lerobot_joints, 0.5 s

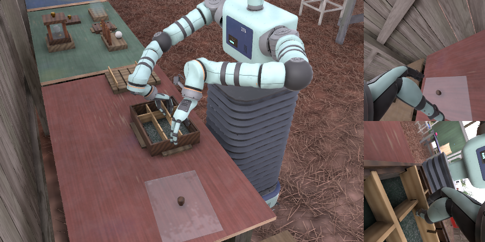R joints 71 18 -66 56 150 -123 -100, 433 -11 53, -7 32 -94, -99 -11 4, 0, tips 17 35 103, 17 47 105, 6 45 105. L joints 85 77 -77 108 90 -97 119, 535 324 233, 0 0 -100, -81 -58 0, 81, tips 13 10 103, 18 -89 104, 3 -90 105. Torso joints 282. Base. Camera 912 1065 922, -36 -70 -61, -89 46 0
{"right_j1.pos": 70.8, "right_j2.pos": 18.0, "right_j3.pos": -66.0, "right_j4.pos": 56.1, "right_j5.pos": 150.2, "right_j6.pos": -123.5, "right_j7.pos": -99.8, "right_grip.pos": 0, "right_thumb_x.pos": 16.5, "right_thumb_y.pos": 34.8, "right_thumb_z.pos": 103.3, "right_index_x.pos": 17.1, "right_index_y.pos": 46.8, "right_index_z.pos": 105.1, "right_middle_x.pos": 5.7, "right_middle_y.pos": 45.5, "right_middle_z.pos": 105.3, "left_j1.pos": 84.8, "left_j2.pos": 77.2, "left_j3.pos": -77.1, "left_j4.pos": 108.3, "left_j5.pos": 89.8, "left_j6.pos": -96.9, "left_j7.pos": 119.4, "left_grip.pos": 100, "left_thumb_x.pos": 12.7, "left_thumb_y.pos": 10.3, "left_thumb_z.pos": 103.3, "left_index_x.pos": 17.8, "left_index_y.pos": -89.0, "left_index_z.pos": 104.3, "left_middle_x.pos": 3.4, "left_middle_y.pos": -89.5, "left_middle_z.pos": 105.2, "t1.pos": 282.1, "forward.pos": 0.0, "left.pos": 0.0, "turn_left.pos": 0.0}

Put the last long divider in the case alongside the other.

{"right_j1.pos": 70.2, "right_j2.pos": 18.7, "right_j3.pos": -65.9, "right_j4.pos": 58.8, "right_j5.pos": 149.4, "right_j6.pos": -122.2, "right_j7.pos": -98.8, "right_grip.pos": 0, "right_thumb_x.pos": 19.3, "right_thumb_y.pos": 70.4, "right_thumb_z.pos": 79.3, "right_index_x.pos": 16.1, "right_index_y.pos": 20.8, "right_index_z.pos": 89.1, "right_middle_x.pos": 4.7, "right_middle_y.pos": 31.5, "right_middle_z.pos": 96.3, "left_j1.pos": 84.7, "left_j2.pos": 77.4, "left_j3.pos": -77.1, "left_j4.pos": 108.5, "left_j5.pos": 89.7, "left_j6.pos": -96.7, "left_j7.pos": 119.4, "left_grip.pos": 100, "left_thumb_x.pos": 12.7, "left_thumb_y.pos": 10.3, "left_thumb_z.pos": 103.3, "left_index_x.pos": 17.8, "left_index_y.pos": -89.0, "left_index_z.pos": 104.3, "left_middle_x.pos": 3.4, "left_middle_y.pos": -89.5, "left_middle_z.pos": 105.2, "t1.pos": 282.1, "forward.pos": 0.1, "left.pos": 0.1, "turn_left.pos": 0.0}
